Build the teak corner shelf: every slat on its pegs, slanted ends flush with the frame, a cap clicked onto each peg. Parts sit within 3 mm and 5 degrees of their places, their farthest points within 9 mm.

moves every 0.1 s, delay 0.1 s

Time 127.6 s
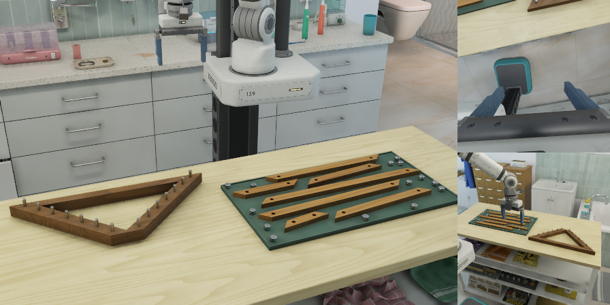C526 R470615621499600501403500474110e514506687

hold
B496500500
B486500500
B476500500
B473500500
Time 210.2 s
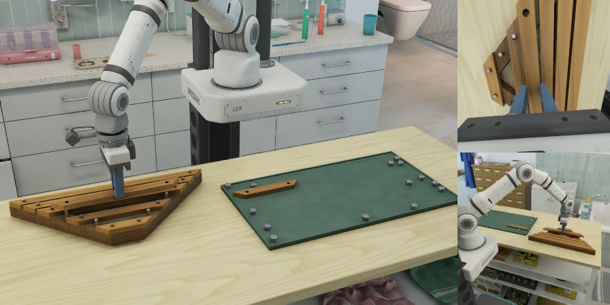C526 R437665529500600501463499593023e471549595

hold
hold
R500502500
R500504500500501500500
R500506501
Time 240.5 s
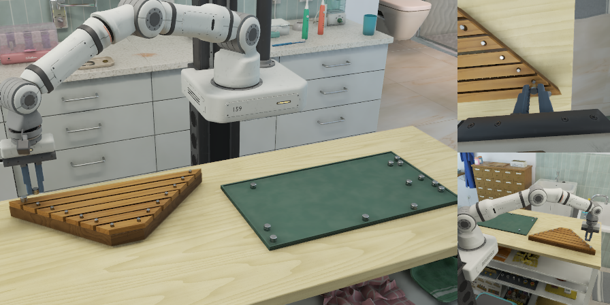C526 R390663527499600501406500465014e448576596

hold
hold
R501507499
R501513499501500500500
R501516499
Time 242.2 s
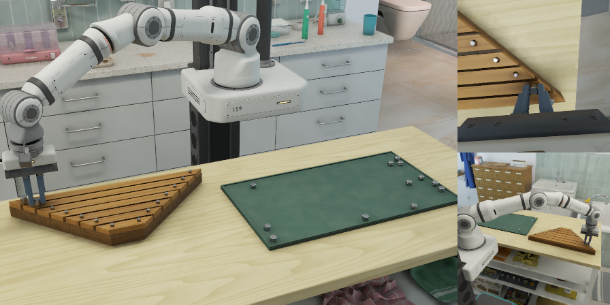C526 R391670527499600502406500465014e447581595

R500501500
hold
hold
R500500500500500500512
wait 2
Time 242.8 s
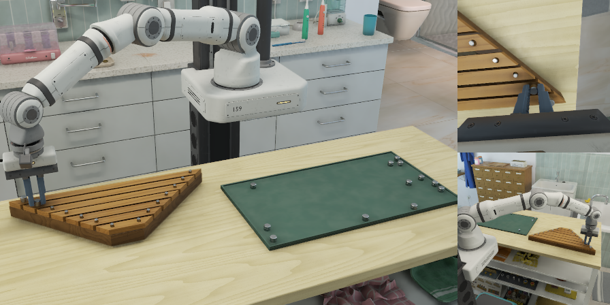C526 R391670527499600502406500465014e447581595

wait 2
R500500500
R501499500
R504492500
R510484499
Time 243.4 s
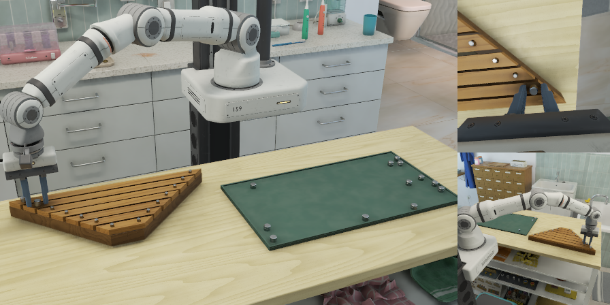C526 R391671527499600502406500465026e447581595

R523480498
R537481497
R549485496
R554488496
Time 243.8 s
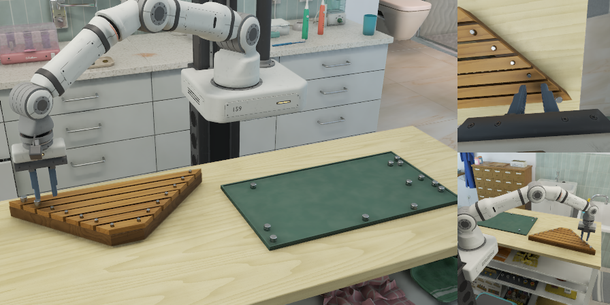C526 R399664526499600502406500465026e452570595

R556491496
R556492496
R557494496
R557496496
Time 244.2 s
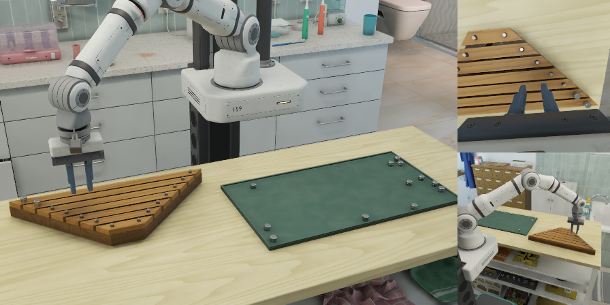C526 R421660525499600501406499465026e464556594

R557497496
R556498496
R557499496
R557500496
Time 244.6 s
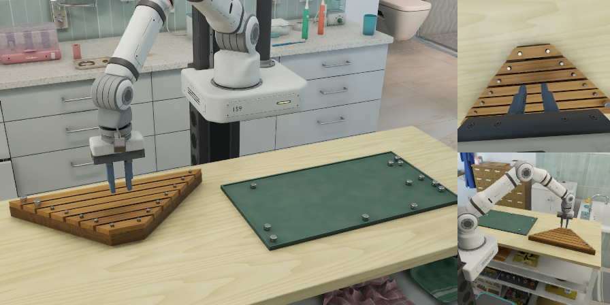C526 R443659523499600501406499465026e475548594

R557500496
R557501496
R557502496499500499500
R556503496
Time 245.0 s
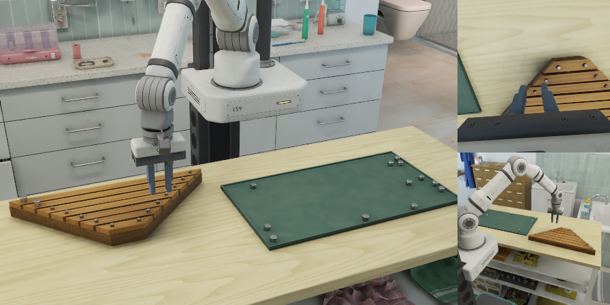C526 R466659521499600501406499465026e487544593

R556504496
R556505496
R557506495
R556508495
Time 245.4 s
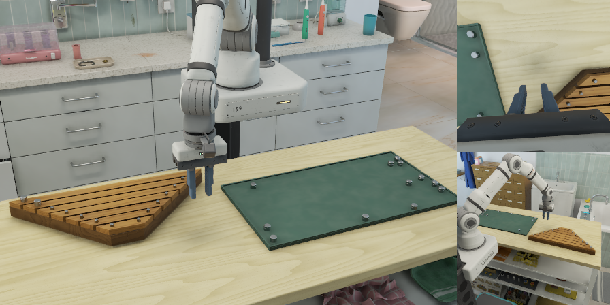C526 R489661519499600500406499465026e499543591

R556510496
R554513496
R549516496
R542519497
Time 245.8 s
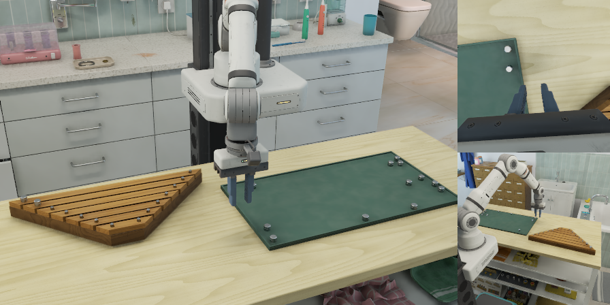C526 R511664517499600500406499465026e510545589

R528519498
R516516499
R505510500
R501504500
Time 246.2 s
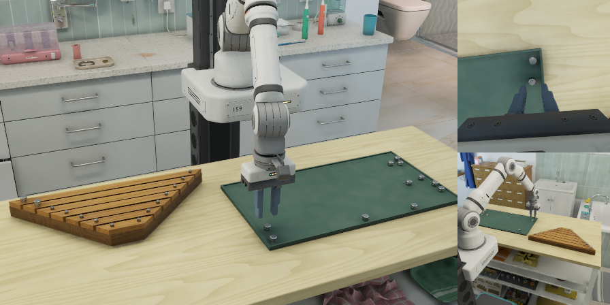C526 R524672516499600500406499465026e517550586

hold
hold
hold
R500506501
R500512501
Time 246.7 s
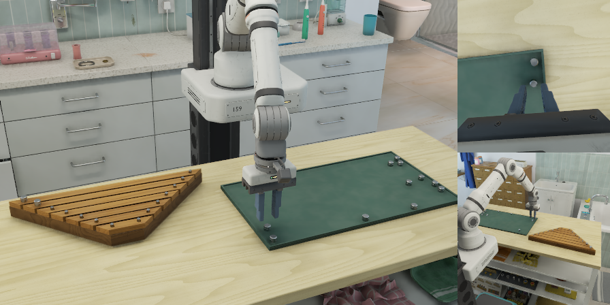C526 R524673516499600500406500465026e517551585

R500516501
R500514500
R499510500
R499507500
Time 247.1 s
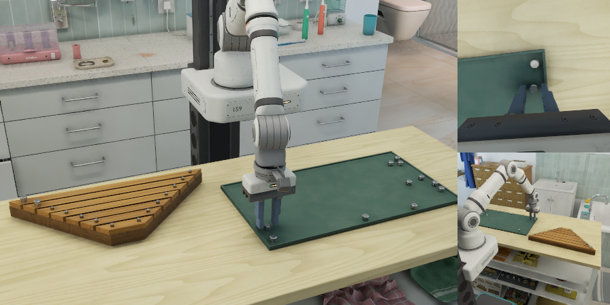C526 R524679517499600500406500465026e518554583

hold
hold
hold
R500500501500500500474
hold
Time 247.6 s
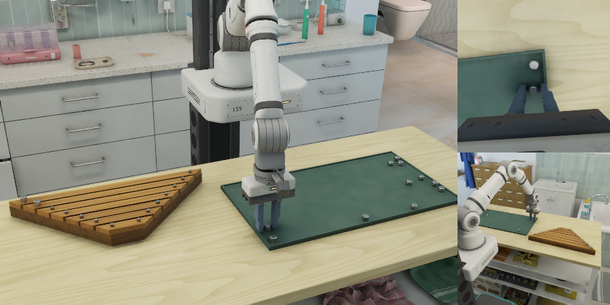C526 R524680517499600500406500465026e517555583

hold
hold
hold
hold
R499490500
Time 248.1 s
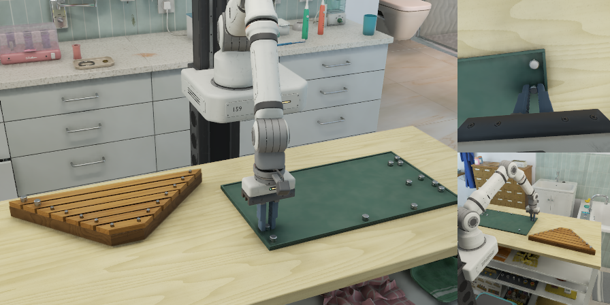C526 R524680517499600500406500465014e518555583

R495481500
R482474501
R468475502
R455478502
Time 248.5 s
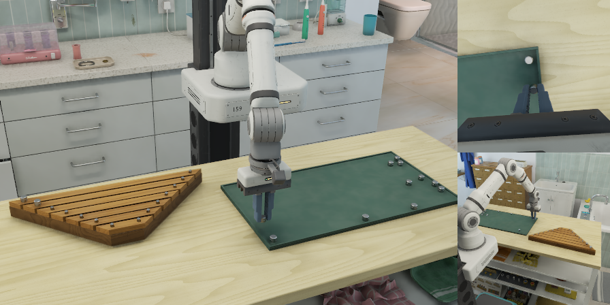C526 R519673517499600500406499465014e516551585

R448482503
R444487503
R443489503
R443491503
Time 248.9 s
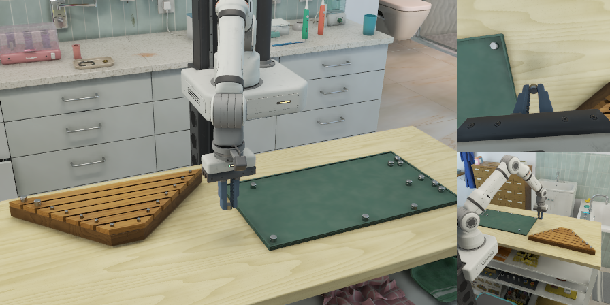C526 R499666518500600500406500465014e505546588

R443492503
R443494503
R443495503
R443495502
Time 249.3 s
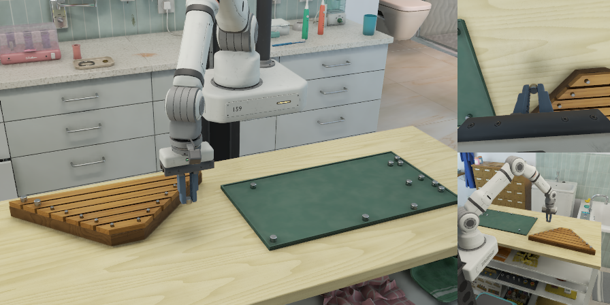C526 R476663519500600501406500465014e493546590

R443495503
R443497503
R443498503
R443498503
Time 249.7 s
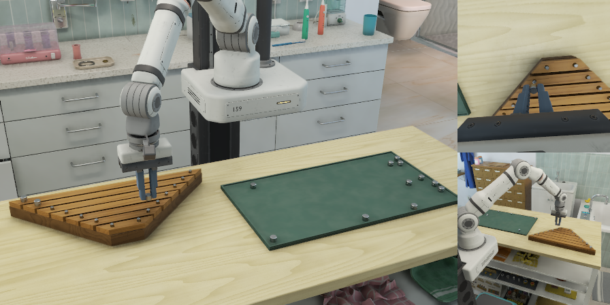C526 R453662521500600501406500465014e481548592

R443498503
R443498503
R443499503
R443500502
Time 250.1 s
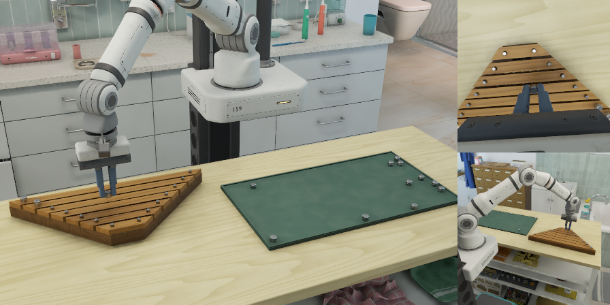C526 R431661522500600501406500465014e470554593

R443501502
R447501502
R453502503
R465503502
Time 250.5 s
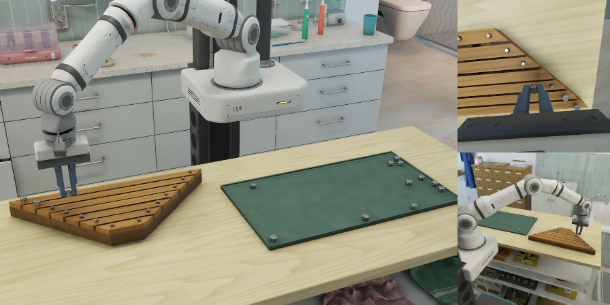C526 R409662523500600501406500465014e458564593

R476504501
R488502500
hold
hold
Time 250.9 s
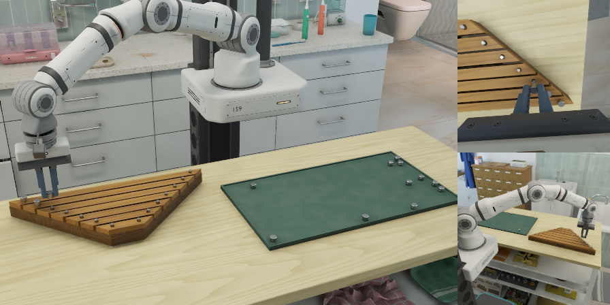C526 R400663523500600501406500465014e452572594

hold
hold
R500507500
R500514500
R500516500
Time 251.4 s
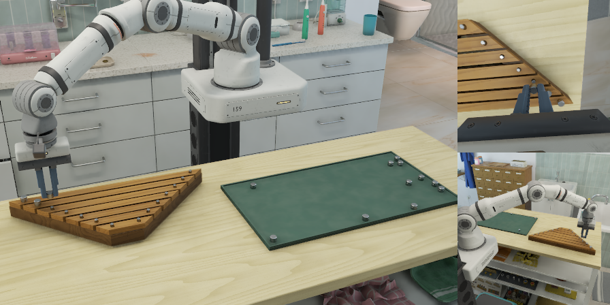C526 R400663523499600501406500465014e452573593

R500512500
R501508500
R500506500
R500503499
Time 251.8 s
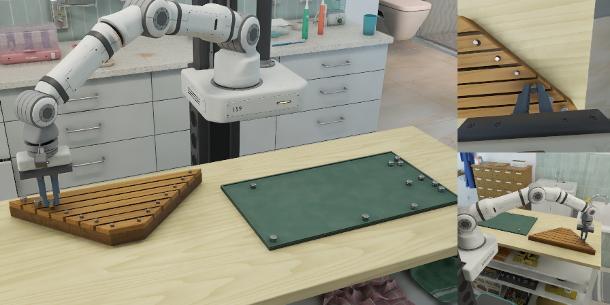C526 R400669523500600501406500465014e452575593

hold
R501501500
hold
R500501500
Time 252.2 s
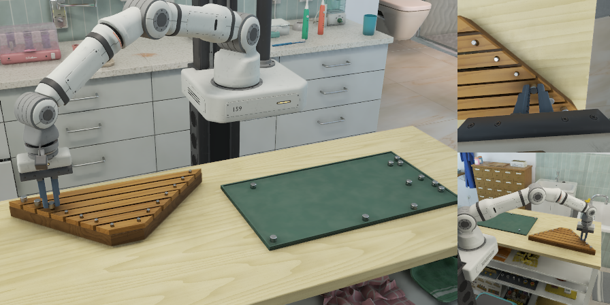C526 R400669523499600501406500465014e452576593

R499502500
R500503500
R500505500
hold
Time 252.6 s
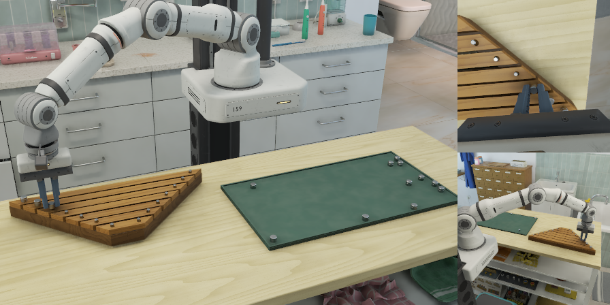C526 R400670523500600501406500465014e452576593

hold
R500501500500500500512
hold
hold
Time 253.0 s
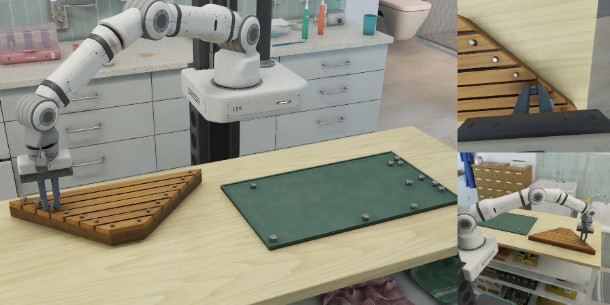C526 R400670523500600501406500465016e452577592

hold
R501498500
R504491501
R509484503
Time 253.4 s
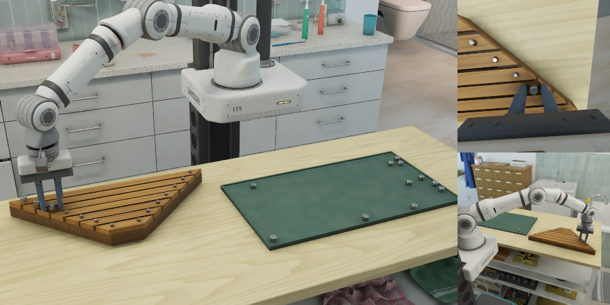C526 R400671523500600501406500465026e452577592

R522479508
R535481513
R547484517
R552488519
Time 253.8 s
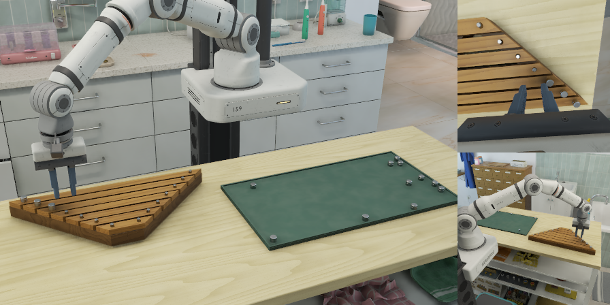C526 R410663527499600500406500465026e456564595

R554491519
R555493519
R555495520
R555496520
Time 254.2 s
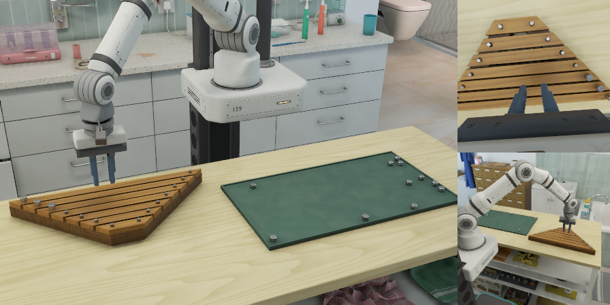C526 R432660534499600500406499465026e468547599

R555497520
R555498519
R555500519
R555501519
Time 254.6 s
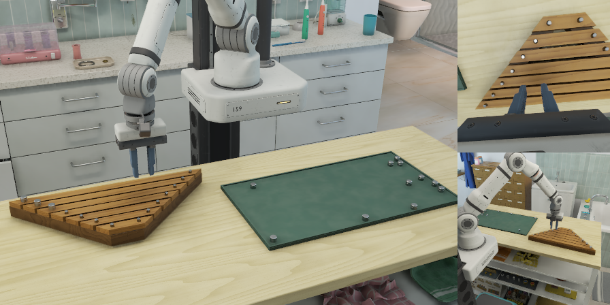C526 R454659542499600500406499465026e479536603

R555502520
R555502520
R555503519
R555504519
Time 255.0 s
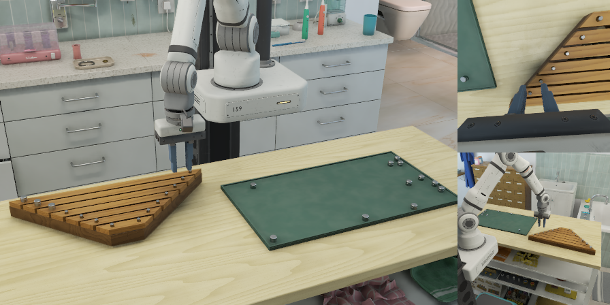C526 R476659550499600500406499465026e491529606

R554507519
R554508519
R554511519
R553512518
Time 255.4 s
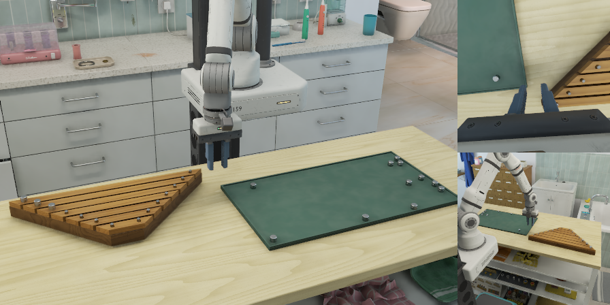C526 R498662557499600500406499465026e502526608

R548516517
R540519514
R527520510
R515517505
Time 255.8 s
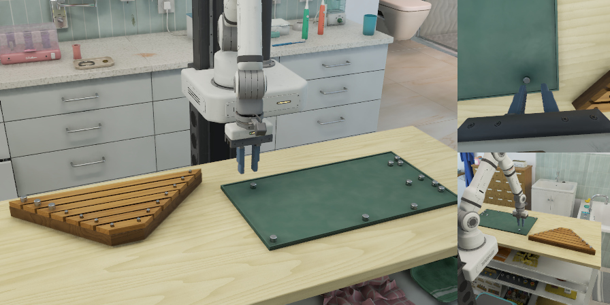C526 R516669563499600500406499465026e512527607

R505510502
R501504501
hold
hold
R500506500
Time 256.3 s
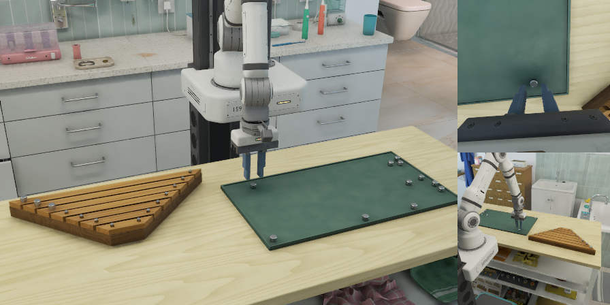C526 R518673564500600500406500465026e515529604

R500513500
R500516500
R500514500
R500510500
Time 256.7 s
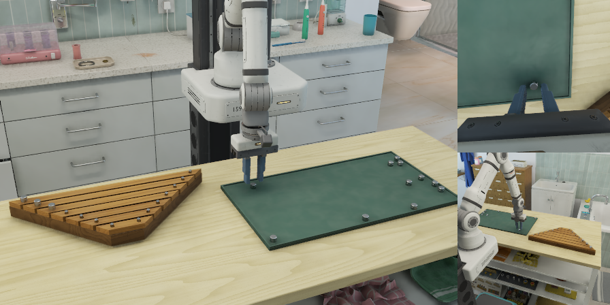C526 R518677564500600500406500465026e515532601

R500507500
R500503500
hold
hold
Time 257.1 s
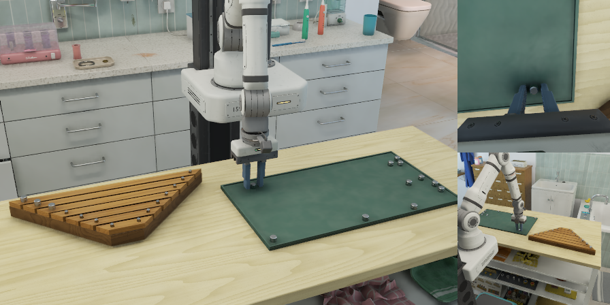C526 R518680564500600500406500465026e515534599

hold
R500500500500500500474
hold
hold
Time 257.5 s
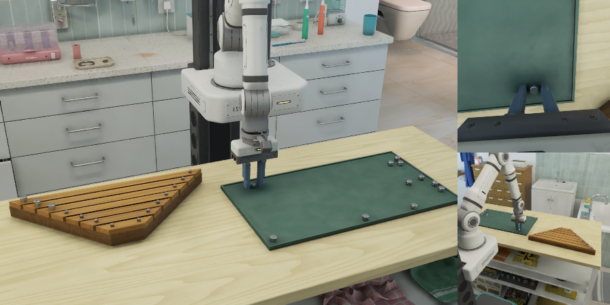C526 R518680564500600500406500465023e515534599

hold
hold
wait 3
R498491500
R495481498
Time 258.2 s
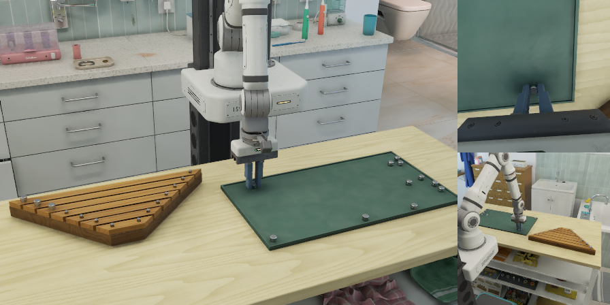C526 R518680564500600500406500465014e515534599

R483473493
R469473487
R456476481
R450481479
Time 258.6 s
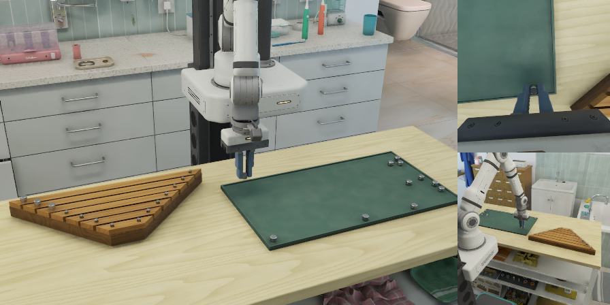C526 R510670561500600500406500465014e511529604

R447486478
R446489477
R445491477
R445492477
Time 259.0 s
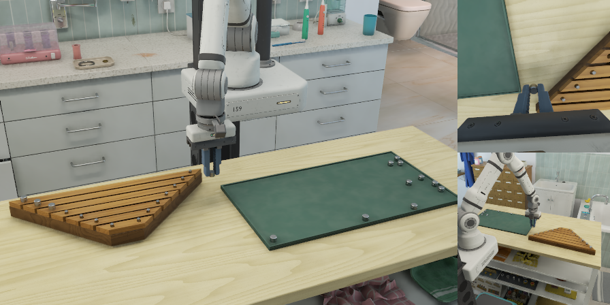C526 R489664552500600501406500465014e499529605

R445493477
R445494477
R444495477
R445496477
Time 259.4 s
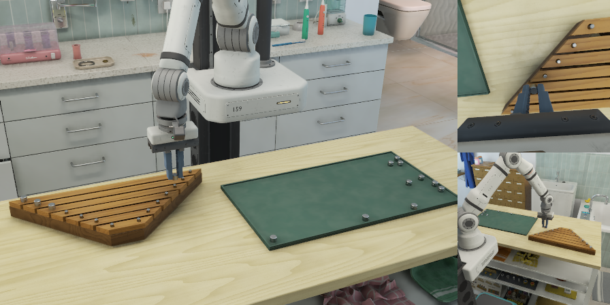C526 R467662543500600501406500465014e488533603

R445497476
R445498476
R445499476
R445499477
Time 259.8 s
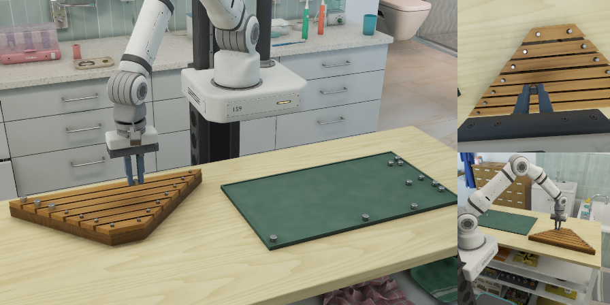C526 R444661533500600501406500465014e477541599

R445500477
R445501477
R449502478
R455503481
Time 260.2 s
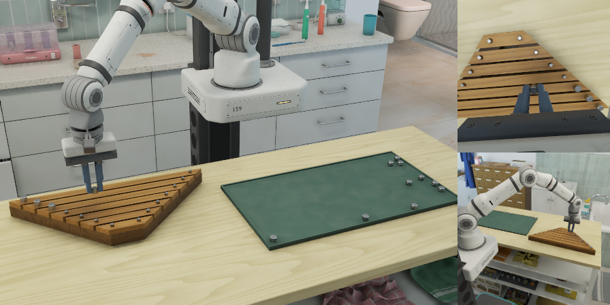C526 R422661524500600501406500465014e465554595

R466504485
R477504490
R488503495
hold
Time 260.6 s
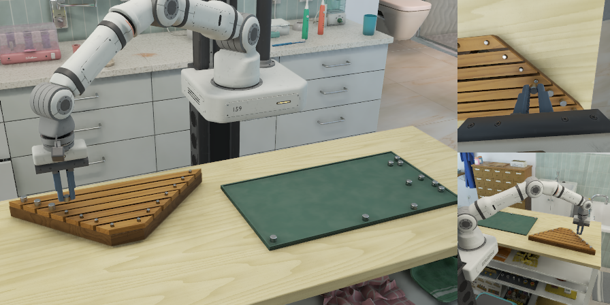C526 R410663519500600501406500465014e458568591

R500500500
hold
hold
R500506500
R500513500
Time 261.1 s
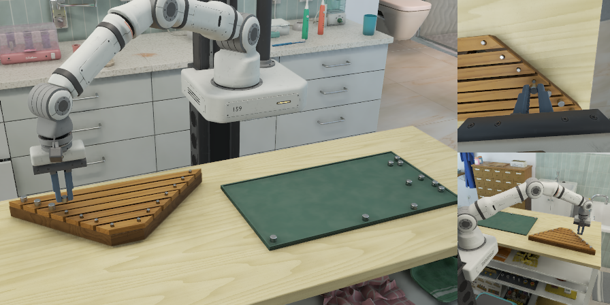C526 R409663519499600501406500465014e457570591

R500516500
R500512499
R500508500
R500505500
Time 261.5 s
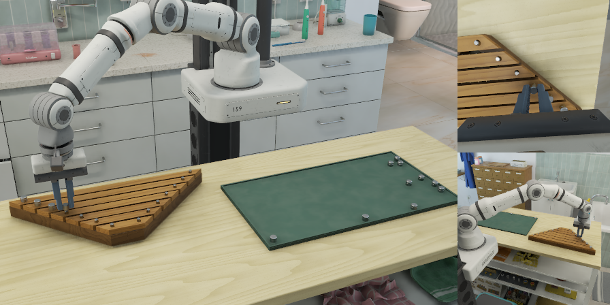C526 R409668519500600501406500465014e457572590

R500502500
R500501499
R501500500
R501501501
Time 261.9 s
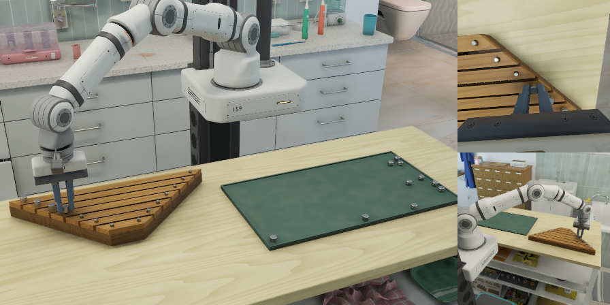C526 R409669519499600501406500465014e457573590

R500501501
R499501500
R499503500
R500503500
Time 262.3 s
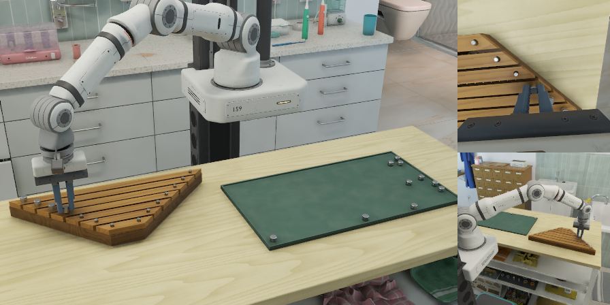C526 R409670519499600501406500465014e457573590

R501502500
hold
R500500500
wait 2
R500500500500500500512
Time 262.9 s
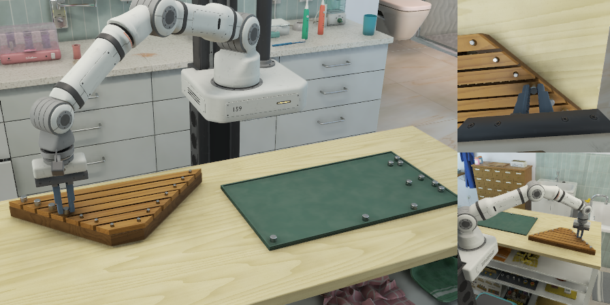C526 R409670519499600501406500465014e457574590

hold
hold
hold
R502495500
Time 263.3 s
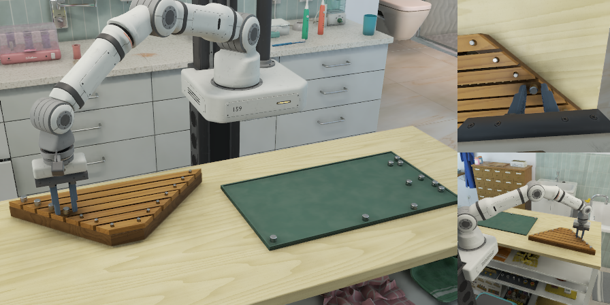C526 R409670519499600501406500465026e457574590

R506487500
R517481498
R532480497
R546482495
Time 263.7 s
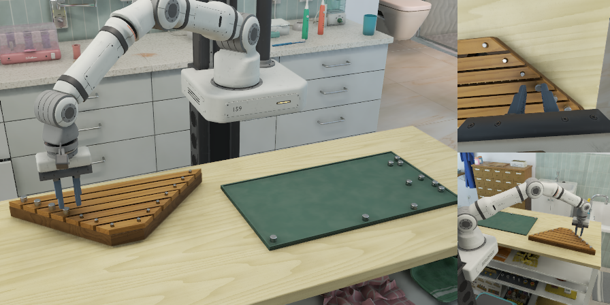C526 R414665518499600501406500465026e458570590

R555485494
R559489494
R560492494
R560495494
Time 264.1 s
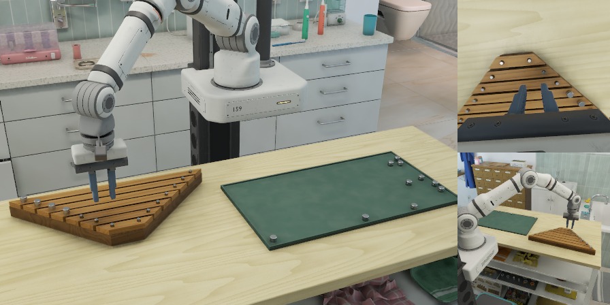C526 R435660516499600501406499465026e470558590

R560496493
R560498493
R560498493
R560500494
